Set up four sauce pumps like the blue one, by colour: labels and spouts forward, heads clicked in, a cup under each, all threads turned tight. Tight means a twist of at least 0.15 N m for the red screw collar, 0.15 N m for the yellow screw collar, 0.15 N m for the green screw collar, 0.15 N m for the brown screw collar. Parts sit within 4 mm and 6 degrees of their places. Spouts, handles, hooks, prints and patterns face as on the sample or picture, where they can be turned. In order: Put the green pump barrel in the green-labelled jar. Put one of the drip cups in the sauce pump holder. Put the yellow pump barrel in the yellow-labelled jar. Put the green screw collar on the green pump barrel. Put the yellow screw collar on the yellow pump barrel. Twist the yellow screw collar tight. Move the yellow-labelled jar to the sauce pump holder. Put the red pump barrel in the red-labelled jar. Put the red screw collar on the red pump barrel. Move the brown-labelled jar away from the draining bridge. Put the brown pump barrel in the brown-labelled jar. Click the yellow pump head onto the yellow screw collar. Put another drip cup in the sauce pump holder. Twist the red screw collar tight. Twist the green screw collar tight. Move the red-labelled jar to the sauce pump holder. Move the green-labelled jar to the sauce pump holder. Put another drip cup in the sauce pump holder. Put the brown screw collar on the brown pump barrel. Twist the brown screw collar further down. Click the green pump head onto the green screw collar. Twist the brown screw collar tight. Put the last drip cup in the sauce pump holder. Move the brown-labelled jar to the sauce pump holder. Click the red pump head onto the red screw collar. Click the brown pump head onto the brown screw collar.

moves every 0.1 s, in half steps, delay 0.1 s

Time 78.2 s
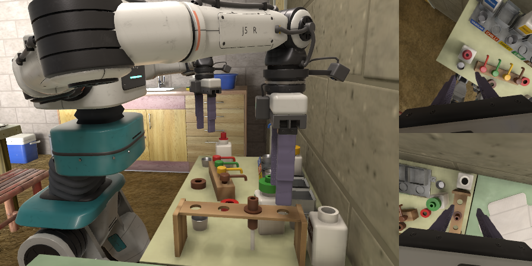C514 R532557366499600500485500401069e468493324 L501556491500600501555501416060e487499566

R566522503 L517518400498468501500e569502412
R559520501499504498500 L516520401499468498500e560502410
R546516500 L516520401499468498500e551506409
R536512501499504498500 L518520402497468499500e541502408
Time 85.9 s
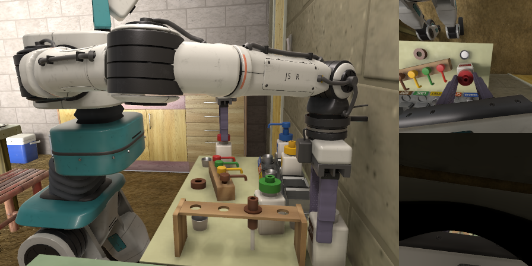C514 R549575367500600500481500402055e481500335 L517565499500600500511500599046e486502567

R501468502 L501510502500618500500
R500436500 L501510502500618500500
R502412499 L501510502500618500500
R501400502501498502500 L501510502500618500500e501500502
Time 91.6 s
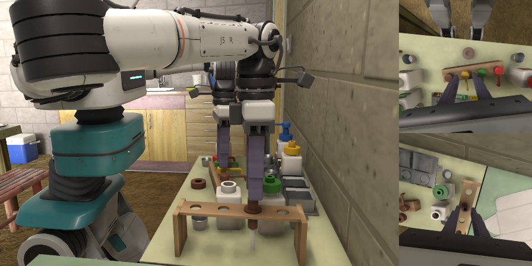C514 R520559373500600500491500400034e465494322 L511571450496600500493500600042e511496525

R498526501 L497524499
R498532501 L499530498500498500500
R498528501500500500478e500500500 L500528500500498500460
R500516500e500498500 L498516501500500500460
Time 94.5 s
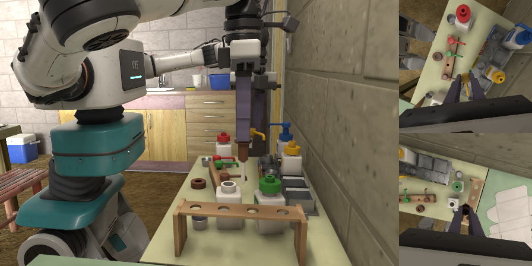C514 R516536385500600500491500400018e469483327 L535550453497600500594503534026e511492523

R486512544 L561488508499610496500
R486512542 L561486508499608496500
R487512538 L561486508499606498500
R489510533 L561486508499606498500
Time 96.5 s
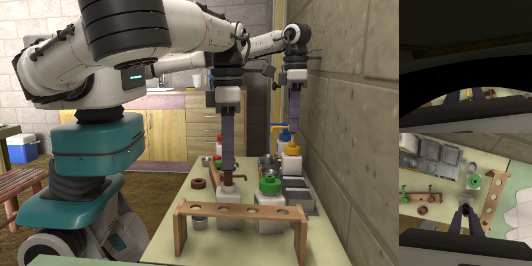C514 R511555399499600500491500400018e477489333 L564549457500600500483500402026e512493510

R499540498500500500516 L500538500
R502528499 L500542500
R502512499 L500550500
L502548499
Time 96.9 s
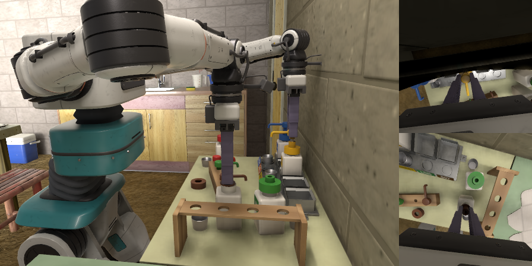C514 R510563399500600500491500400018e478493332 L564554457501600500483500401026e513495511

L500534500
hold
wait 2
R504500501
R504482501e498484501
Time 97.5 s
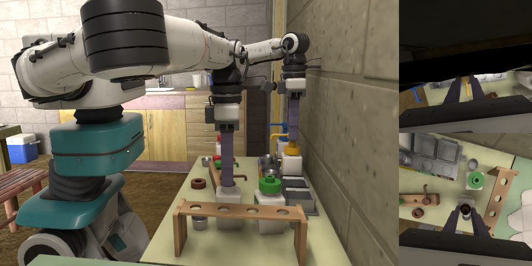C514 R510563399500600500491500400034e478493332 L564555457501600500483500401026e513497512

R500456500500498500516e494472500
R474456496500468500500
R441474491500424500500
R432514490500400500500
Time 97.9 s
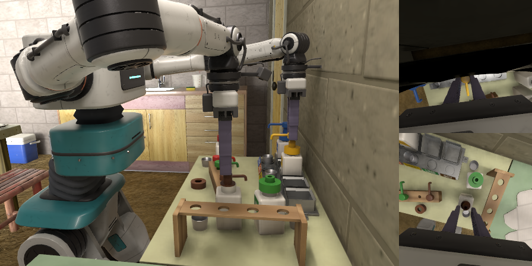C514 R508556399500600500501500400038e476489331 L564555457501600500483500401026e513497511

R441554491499396503500e478528475
R463582495499428503500e493538490
R487594500501470502500e501540496 L500532500
R498586501
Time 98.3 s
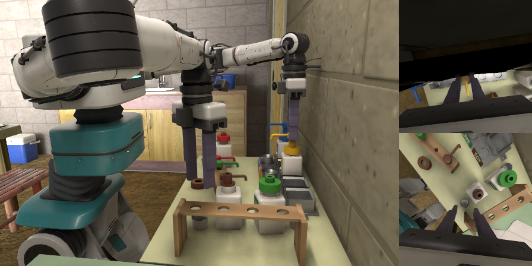C514 R495566397501600500564499423050e471495326 L564555457501600500483500401026e513497512

R502568499
R504542499
hold
R503502501
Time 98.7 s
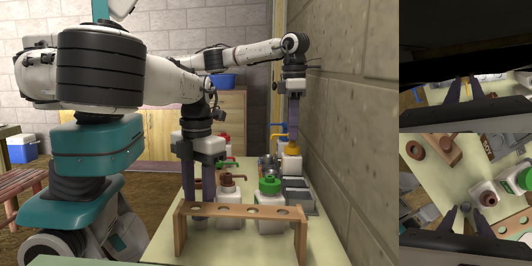C514 R494580397500600500567500425050e472502326 L564555457501600500483500401026e513497512

hold
hold
hold
R504502501
R506502500
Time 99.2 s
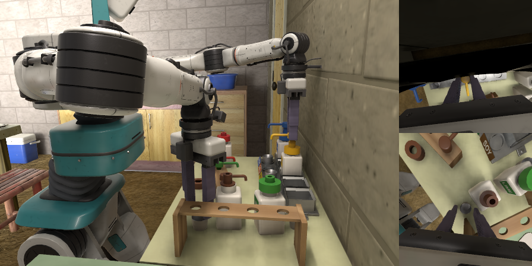C514 R494581397500600500566500425050e472502326 L564555457501600500483500401026e513497512

R506502500
hold
hold
L500524500
L500516500
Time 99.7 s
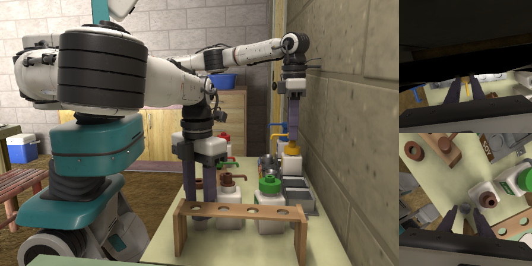C514 R495581397500600500566500425050e472502327 L564555457501600500483500401026e513497512

L500508500
L500502500501502502516
L500500500
hold
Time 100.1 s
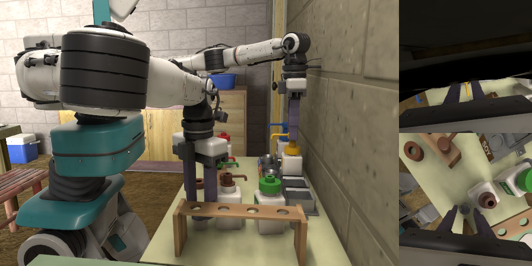C514 R495581397500600500566500425050e472502327 L564555457501600500482500402026e513497511

hold
hold
hold
hold
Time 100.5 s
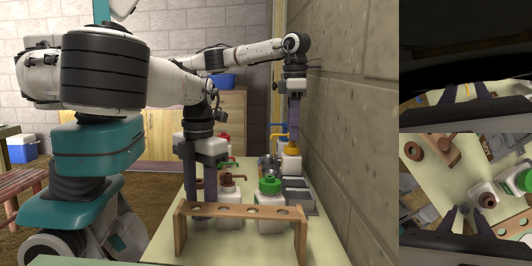C514 R495581397500600500566500425050e472502327 L564555457500600500482500402042e513496511

hold
L499472503
L492444509
L475438533
L455452558
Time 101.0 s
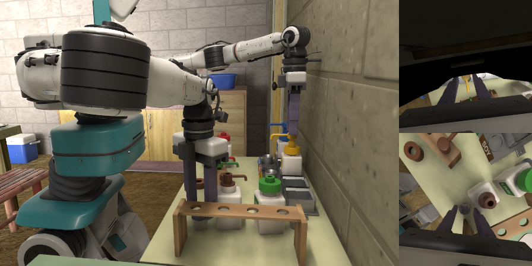C514 R495581397500600500566500425050e472502327 L564551457500600500482500402042e512493512

L443474574
L437496582e472496607
L434506583e467502602
L437510580
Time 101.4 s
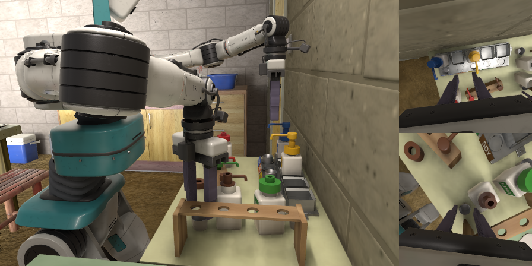C514 R495581397500600500566501425050e472502326 L552543473501600500482500402042e508491532

L450520562
L468528539
L485522519
hold
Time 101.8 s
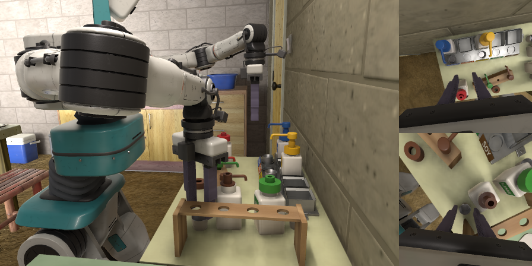C514 R495581397500600500566500425050e472502326 L541546486501600499482500402042e501494549

L498502501
hold
R500502500 L500500500500494500518
R500512500 L499500503500466500500
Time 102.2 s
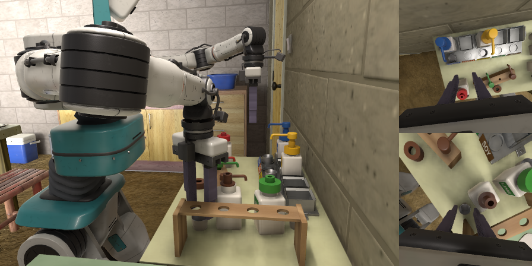C514 R495581397500600500566500425050e472502327 L541547487500600500483500402042e501494549

R497524499 L497502503500438500500
R497528499 L495504504500426500500
R497524499500500500480 L491504505500424500500
R497514499 L491502505500424500500
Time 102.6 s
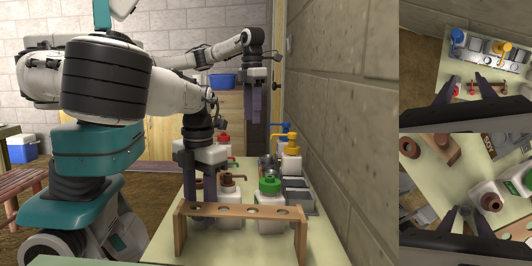C514 R495586397500600500566500425050e472504327 L540548488501600500529500404060e500494550

R500504500 L490502503498424501500
L487506506498422501500
L484508509501422502500e490492514
L485506507501424502500
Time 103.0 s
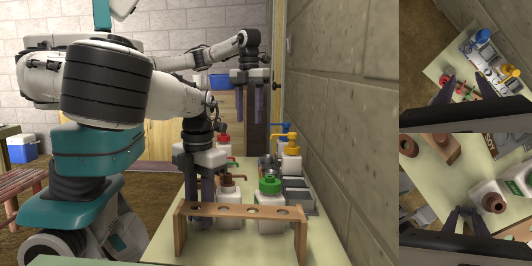C514 R494587397500600500566500425036e472505327 L537549489500600500577500437060e499495552

L487504506500424500500
R500500500500500500492 L487504506500424500500
L488504508500424500500
L484506509500424500500
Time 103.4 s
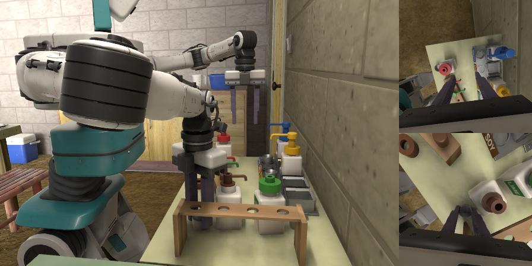C514 R494587397500600500566500425036e472505327 L534550490500600500599500490060e497493554

R500496500 L480508510500422500500
R500472500 L482508510498422501500
R502442499 L485506507498424501500
R500418500498508501500 L484506509501424502500e489492512
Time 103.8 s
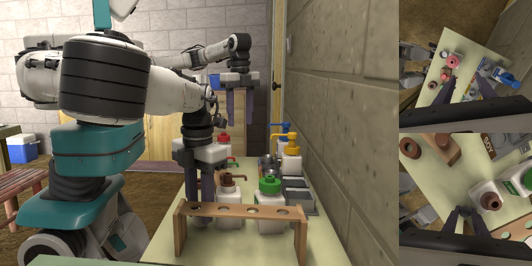C514 R495582397500600501566500425036e472504326 L530551492500600499588500547060e494494558

R501404502498516501500 L480508510501424502500
R506398506500518500500e502450508 L482508510500424500500
R517404514501520502500e511450515 L483506507500424500500
R539432532499520503500e536458537 L483506507500422500500
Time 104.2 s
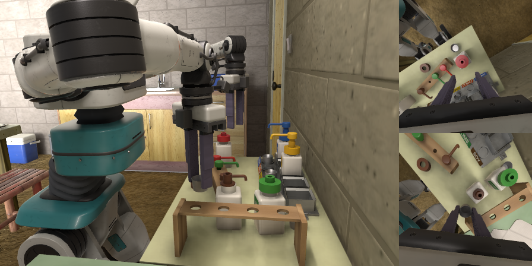C514 R496561398500600500557500418036e471494326 L526553494500600500547500588060e492493561

R561464548498518501500 L480508510500422500500
R575496559500518500500 L482508510501424502500
R576520562501518497500 L488506508501424502500
R576534562501518497500 L489504505500424500500
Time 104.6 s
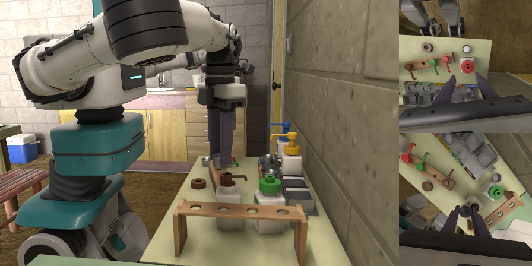C514 R509555409499600499545500411036e482488337 L522554496500600500490500599060e489493563

R578538562501520497500 L489504505500424500500
R577540560501520497500 L487504506500424500500
R577540560501518497500e539514572 L485506507500424500500
R577538560499518498500 L487506506500422500500
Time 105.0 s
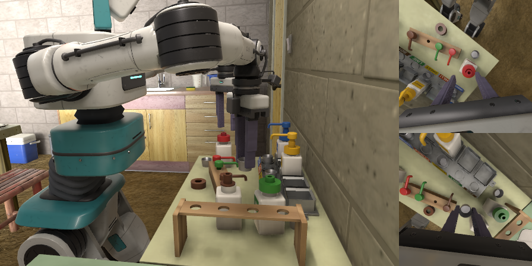C514 R526563423499600500531500405036e493492353 L520555497500600500437500577060e487493565

R577538560499518498500 L491504505501422502500e494494506
R575544559501520497500 L493502504501424502500e494492506
R568550552501520496500 L493502504500424500500e492494507
R547556536501518496500 L493502504500424500500
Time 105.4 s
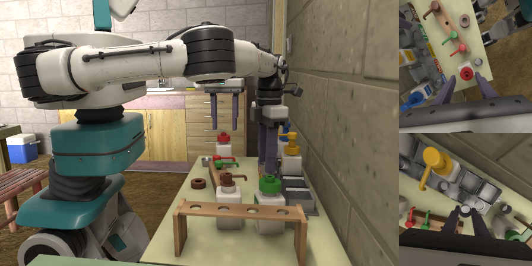C514 R542572436498600500517500401036e500496372 L518556499500600500404500529060e486493566

R524556518501516497500 L496502501500430500500
R509536503499510498500 L497500499500456500500
R502512499499504498500
hold
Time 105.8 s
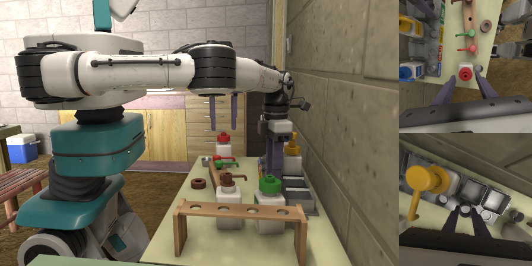C514 R547581440500600500507500400036e502503381 L517557499500600500401500487060e485492567

hold
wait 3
R497500499
hold
hold
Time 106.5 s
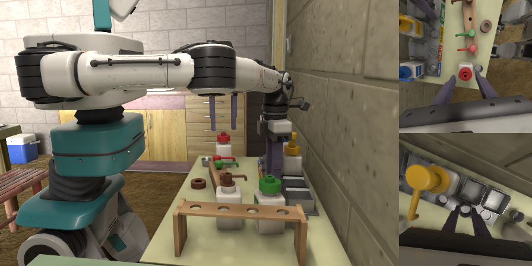C514 R546581440500600500507500400036e502503380 L517557499500600500401500488060e485492567

hold
R500510500 L500518500500498500500
R500520500 L500534500
R500524500 L500540500
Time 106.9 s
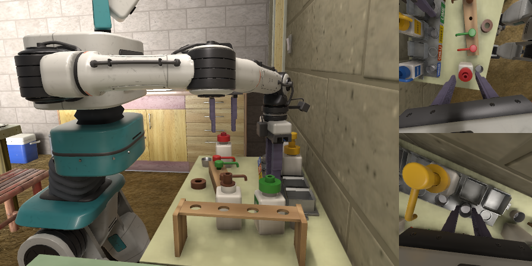C514 R546582440500600500507500400036e502503380 L517559499500600500401500487060e485493567

R500522500500500500512 L502534499500500500478
R500512500 L500520500
hold
hold
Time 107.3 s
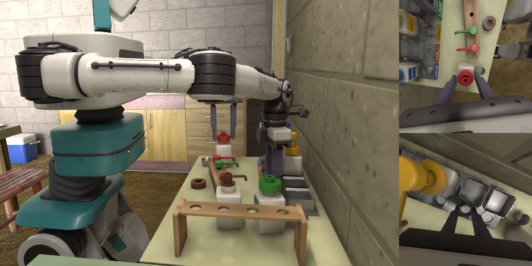C514 R546585440500600500507500400036e502505381 L517565499500600500401500487046e485496567

hold
L500500500
hold
L500500500500500500490
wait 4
R500496500
R499474498
R499450496500494500512 L500500500500508500500
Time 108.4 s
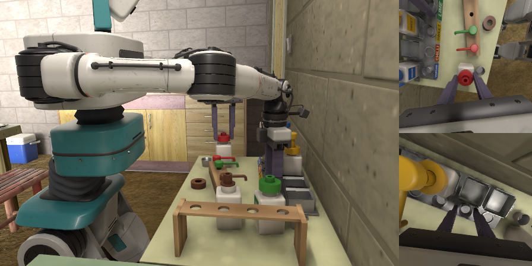C514 R546585440500600500507500400048e502505381 L517565499500600500401500487046e485496567

R496446489500468500500e497466484 L500504500500550500500e500498500
R495454483500440500500e499470482 L500506500500594500500
R494462479500428500500e497480478 L500508500500612500500
R493470477501428502500e494484475 L500510500500616500500
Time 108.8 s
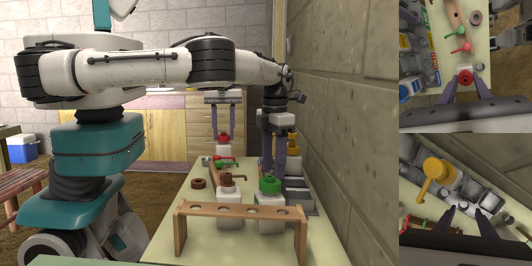C514 R546574437500600500531500405060e501499377 L517565499500600500403500524046e485495567

R491474469501428502500 L500510500500616500500
R491474463500426500500 L500510500500618500500
R490476459500426500500 L500510500500618500500
R488478460498426501500 L500510500500618500500
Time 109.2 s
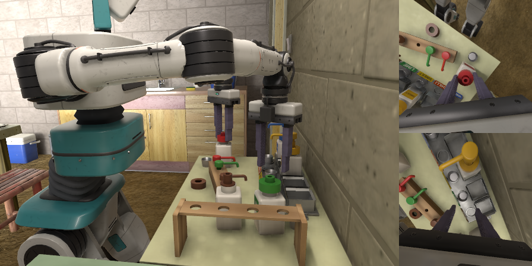C514 R544568431500600500577500436060e500496370 L517565499500600500457500590046e486496567

R489482464498426501500e487488466 L500510500500618500500e500502500
R491484465500426500500e488490468 L500510500500616500500e499498503
R491482463501426502500e484494463 L500510500500616500500
R490480459501426502500e485494465 L500510500500618500500
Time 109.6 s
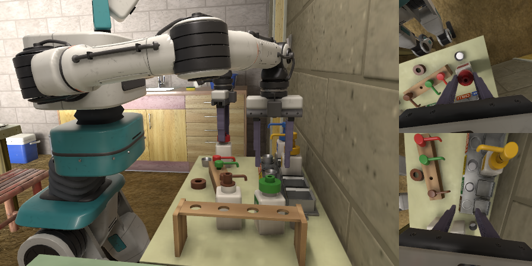C514 R541564422500600500599500488060e497495361 L517565499500600500543500590046e485497567

R488480460500426500500e482490464 L500510500500618500500
R487478458500426500500e483494465 L500510500500616500500
R487478458498426501500e481498464 L500510500500616500500
R490480459498426501500e482496470 L500510500500618500500
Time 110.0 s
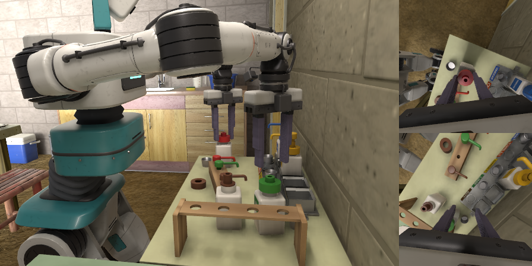C514 R538559413500600500590500543060e493493353 L517565499500600500597500523046e485497567

R491482463500426500500e483496472 L500510500500618500500
R489484466500428500500e480496470 L500510500500616500500
R489482464500428500500e481496472 L500510500500618500500
R488480460499426503500e479496471 L500510500500618500500
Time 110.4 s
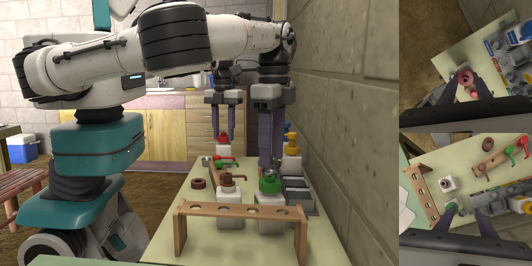C514 R536555404501600500553500585060e489492346 L517565499500600500579500439046e485497567

R489488457499426503500e479502471 L500510500500618500500
R490498459500426500500e479508471 L500510500500616500500
R492510473500426500500e482512476 L500510500500616500500
R495518485500426500500e493510490 L500510500500618500500
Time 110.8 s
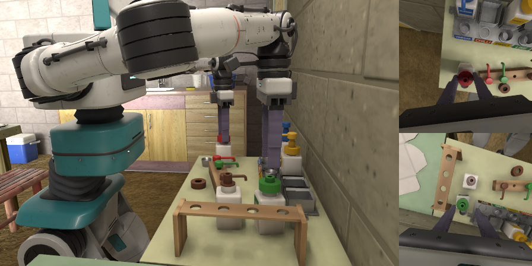C514 R533552395500600500499500600060e484493339 L517566499500600500502500400046e486498567

R500522494500426500500e496508495 L500508500500618500500
R501520497500432500500 L500504500500610500512
R500512500500458500500 L500504500500568500500
R500502500500486500500
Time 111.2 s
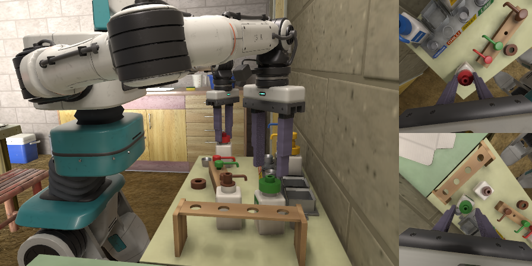C514 R532556393500600500447500585060e483495337 L517566499500600500425500434046e486498567

L500504500500504500500
hold
hold
hold
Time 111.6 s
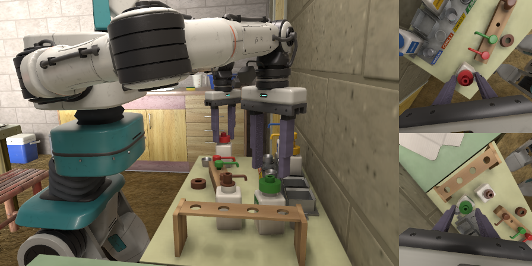C514 R532556393500600500441500581060e483495337 L517566499500600500418500442058e486499567

hold
R501518502500494500500 L500500500500450500500
R501536502500490500500 L500498500500400500500
R501542502 L500498500500386500500e500496500
R501538502500498500478 L500498500500384500500
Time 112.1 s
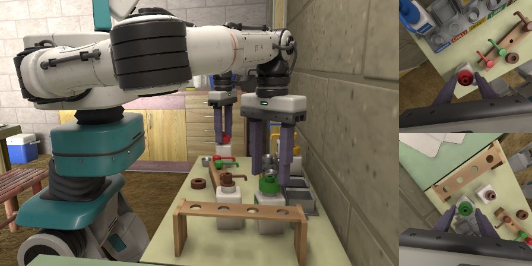C514 R532561393500600500438500578060e483497337 L517566499500600500455500411058e486499567

R501524502500500500500 L500500500500384500500
R500508500 L500502500500384500500e501496497
L500500500500382500500
L500500500500382500500
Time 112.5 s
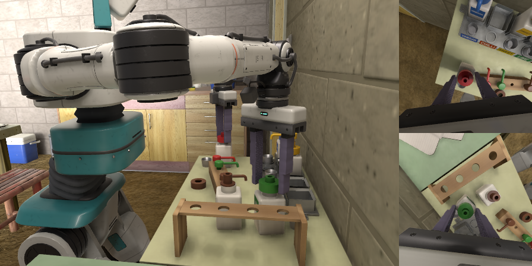C514 R533565394500600500438500578048e483499337 L517566499500600500541500409058e486498567

L500500500500384500500
L500500500500384500500e497494503
L500500500500384500500
R500500500500500500490 L500498500500384500500
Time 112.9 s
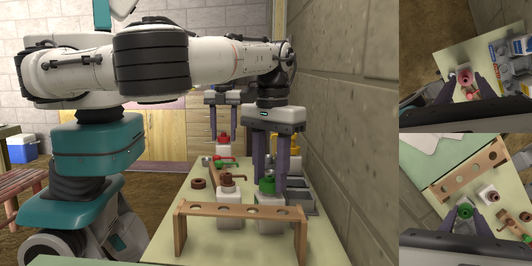C514 R532565394500600500438500578046e483499337 L517566499500600500597500475058e486498567

L500500500500384500500
R500500500500508500500 L500502500500384500500e500496500
R500502500500550500500 L500500500500384500500
R500506500500594500500 L500500500499384498500
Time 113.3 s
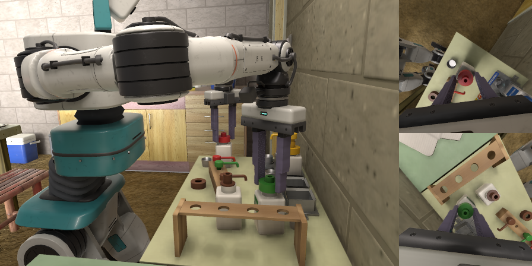C514 R533565394500600500444500583046e483500337 L517566499500600500580500560058e486497567

R500508500500612500500e503498501 L500502500500384500500e498494501
R500508500500616500500e500498500 L500500500500384500500
R500510500500616500500 L502500499500384500500
R500510500500616500500e500500500 L502500499500384500500
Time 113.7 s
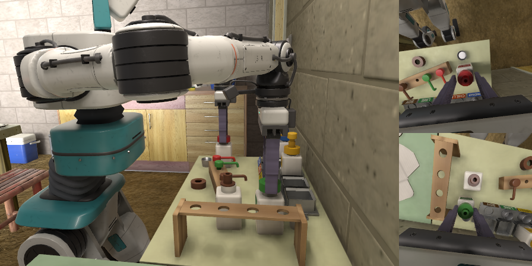C514 R533565394500600500526500597046e483499337 L517566499500600500504500600058e485496567

R500510500500616500500e500498500 L500500500500382500500
R500510500500616500500 L500500500500382500500
R500510500500616500500 L502500499500384500500
R500510500500616500500e500500500 L502500499501384502500
